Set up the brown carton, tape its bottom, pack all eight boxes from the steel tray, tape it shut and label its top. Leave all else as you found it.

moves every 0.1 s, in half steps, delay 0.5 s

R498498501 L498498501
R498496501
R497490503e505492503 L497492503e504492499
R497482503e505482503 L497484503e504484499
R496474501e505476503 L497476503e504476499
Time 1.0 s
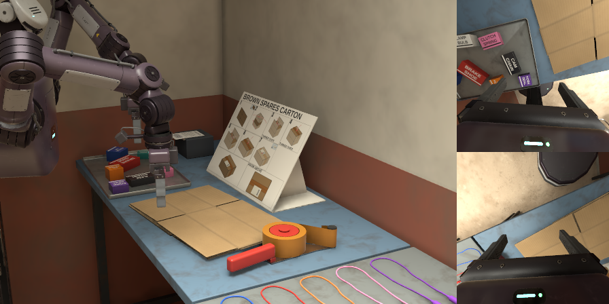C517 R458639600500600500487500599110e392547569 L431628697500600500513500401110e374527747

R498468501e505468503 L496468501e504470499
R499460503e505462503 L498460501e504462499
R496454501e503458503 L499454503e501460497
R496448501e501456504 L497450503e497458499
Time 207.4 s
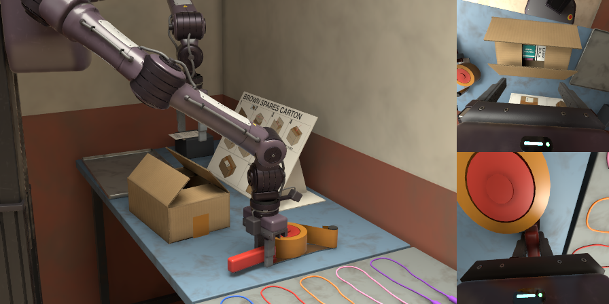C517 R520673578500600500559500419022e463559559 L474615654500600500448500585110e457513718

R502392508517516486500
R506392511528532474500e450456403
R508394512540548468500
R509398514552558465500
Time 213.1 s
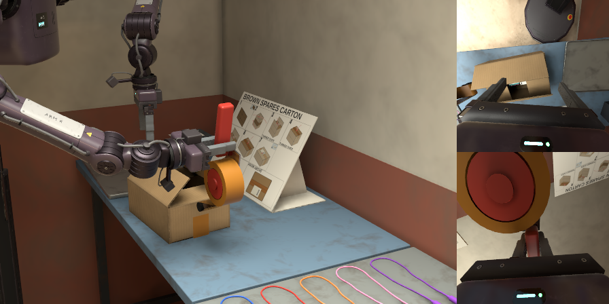C517 R501601593587498550451476584022e374562550 L443615658500600500473500596110e443512724

L511512501486448496500
L516516499482432497500
L518516496477422501500
L518516496475418502500e491538549
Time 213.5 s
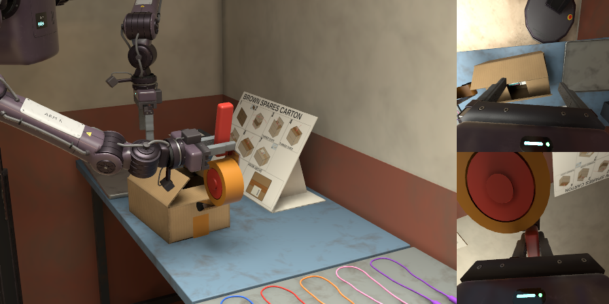C517 R502602593587498550451476584022e374562551 L443615658500600500473500596110e442512724

L518514496474416504500e487540544
R496494501 L517512495473416507500e484542543
L517514495469418508500e479546547
L518514496468420510500e477544545
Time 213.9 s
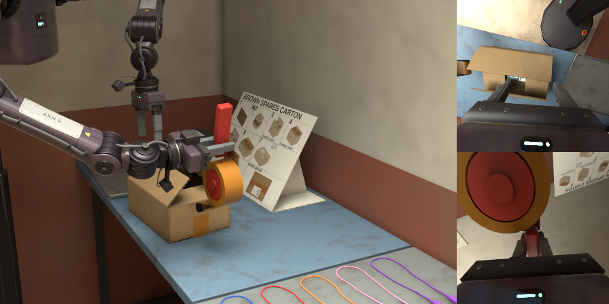C517 R501602592587498550451476584022e374562550 L446618657504600491439509578080e442518731

L518514498468424512500e475542541
L520516498470434512500
L516514499476450510500
L512510498483466505500
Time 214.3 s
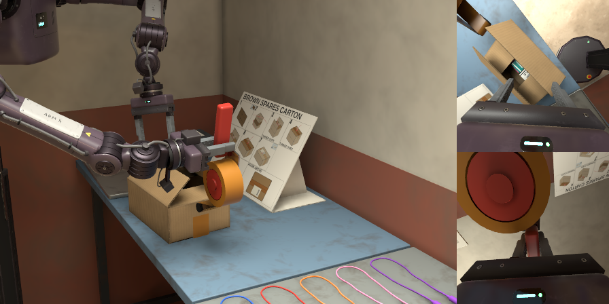C517 R501602592587498550451476584022e374561550 L451621656511597476404517523080e439527742

L506504500490484503500
L501500502
hold
hold
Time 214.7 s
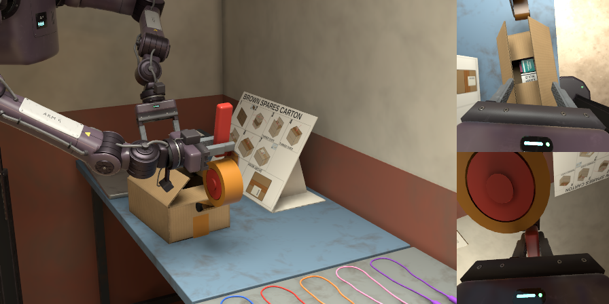C517 R501601592587498550451476584022e374561550 L455625654520591463407506464080e434537751

hold
hold
L496498501
R494496502 L496498499
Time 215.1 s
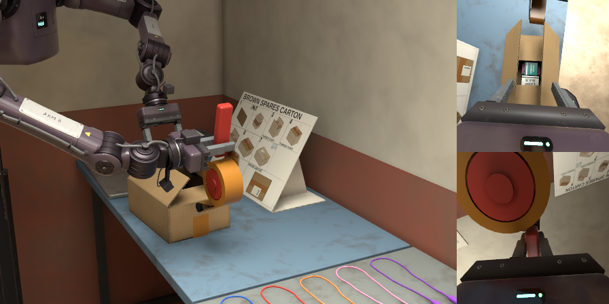C517 R501601592587498550451476584022e374561550 L457627654524588459414500449080e432540754

hold
L496498501
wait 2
R500496506 L497520505
R501500508 L500544506
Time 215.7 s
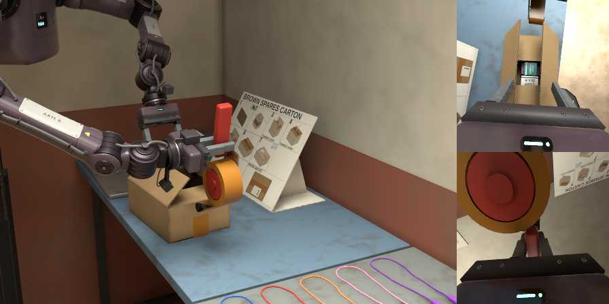C517 R501602592587498550451476584022e374561550 L457627654523588459414500450080e432540753

R499520515500498500500 L501556508500498500500e498522488
R495544525 L501560510e498522486
R492558528501498502500 L501556508e496524487
R490558526503500503500 L501554508e495524485
R486540528 L499550509e497524484
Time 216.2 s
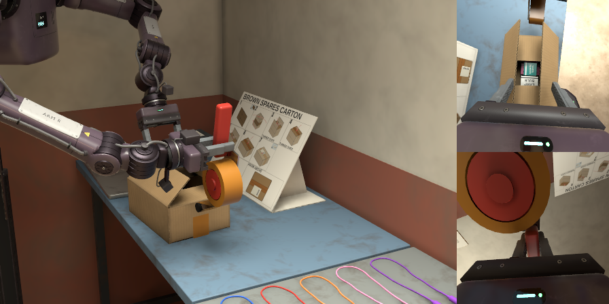C517 R501601592587498550451476584022e374562550 L457629654524588459414500449080e431541753

R484516528500500500500 L496544508e498520486
R483500526 L496530506
R485498524
R492500519
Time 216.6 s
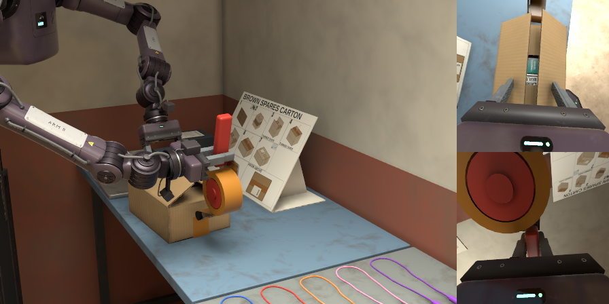C517 R500610596586498551450475583022e376566555 L458640654524588459414500449080e431546751

hold
R497498509
hold
R497494509
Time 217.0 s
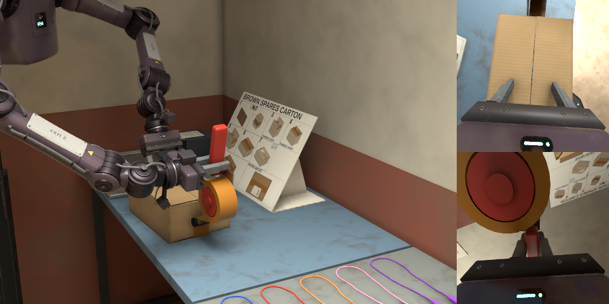C517 R497616601586498551450475583022e375569558 L458646655525588459414500449079e430549750

R495482510
R495468510
R497460509
R497458509
R497458509
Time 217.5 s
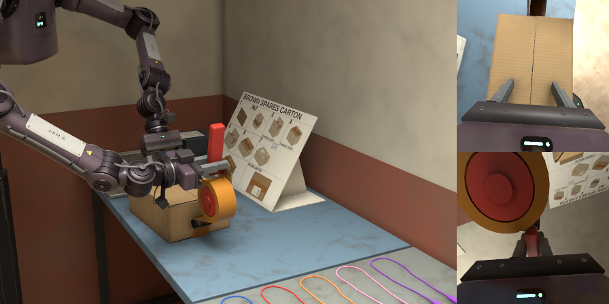C517 R497616603586498551450477584022e375570558 L458646655525588459414500449079e430549750

R496458508
R497458505505498503500
R499460504503498501500
R497462509
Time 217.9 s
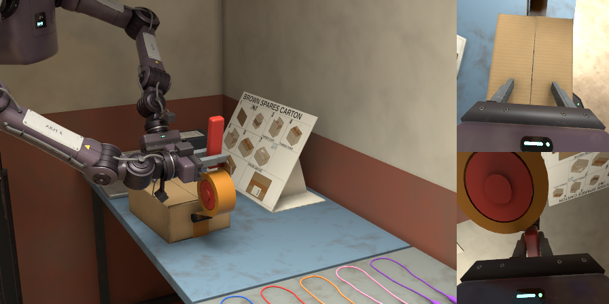C517 R496611603586498551450477584022e374567555 L458646655525588459414500449079e430549750

R494470514499500498500
R490484516
R489500518
R494510513
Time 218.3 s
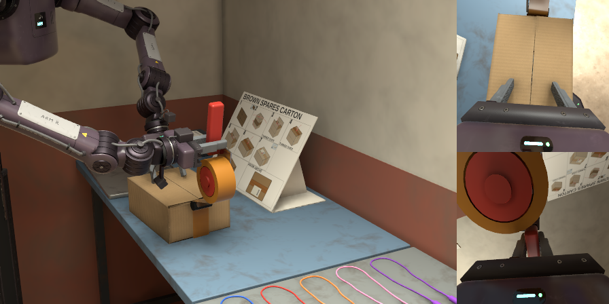C517 R496603603586499551450477584022e372563551 L458646655525588459414500449079e430549750

R497516505
R499510503
R497506505498500501500
R488504516496500499500
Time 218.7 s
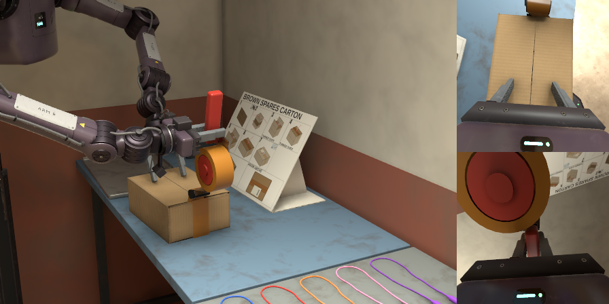C517 R495597605586498551450477583022e371561549 L458646655525588459414500449079e430549750

R479502534493500498500e499498498
R470500550492500496500e497500499
R464500558490500495500
R459500563489500493500
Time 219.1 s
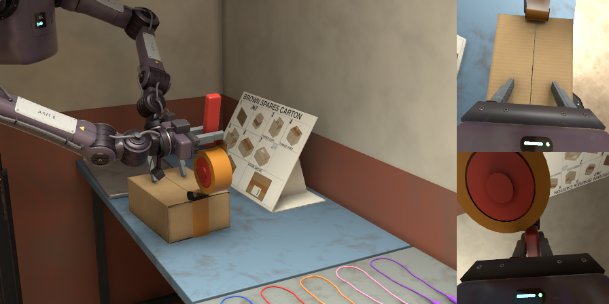C517 R494599607586498551449476583022e371563550 L458646655525588459414500449079e430549750

R461500561490500495500
R477502539
R492504515
R497504503497498497500
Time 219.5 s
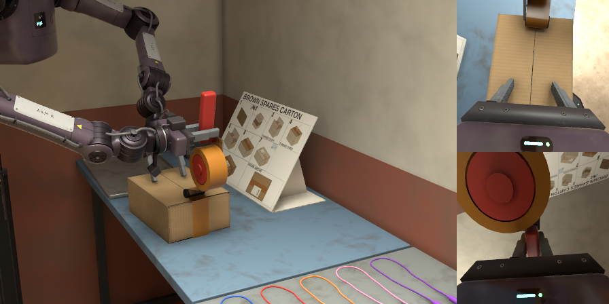C517 R491599613586498551449479584022e370562550 L458646655525588459414500449079e430549750

hold
R498504501497500499500
L496514506503500501460
L498490507503500503460
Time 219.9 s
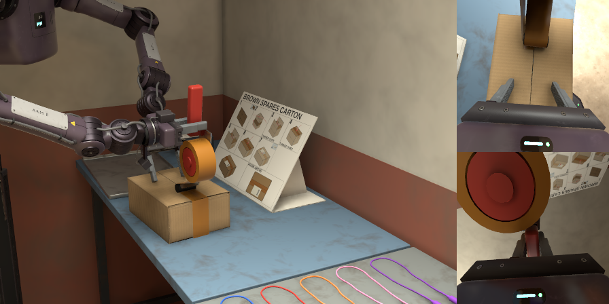C517 R484598624586499551449485585022e368564551 L458646655525588459414500449079e430549750

L504468507501500508460
R496502501 L528466508495506525460
L545484517492512542460
L554492518489512550460
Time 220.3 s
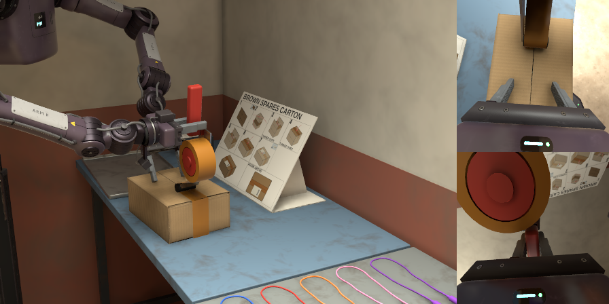C517 R484598625586498552449485584022e368564551 L458646655525588459414500449079e430549750

L551496515489512550460e531484425
R498502501 L542504512492508540460e530488411
L530514509495506529500
L514526506497504516500
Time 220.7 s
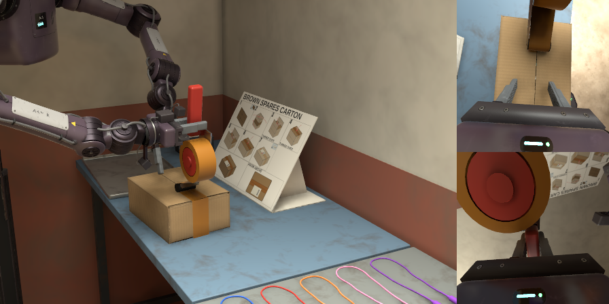C517 R484598625586498552449484584022e368564551 L462642656511590457413488452057e431546750

R495502504 L503532503
R483500524492500496500 L497524505
R469498548490500495500
R461498567487500494500
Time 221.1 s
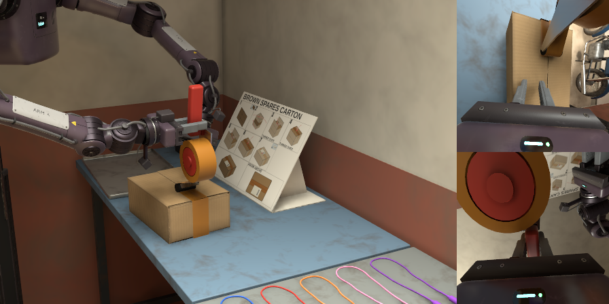C517 R484598625586499552449484584022e368564551 L473643659478585452420456460017e437543737

R455496577484500490500
R451498585482500489500
R450498585481500487500e504528526
R444500589476498485500
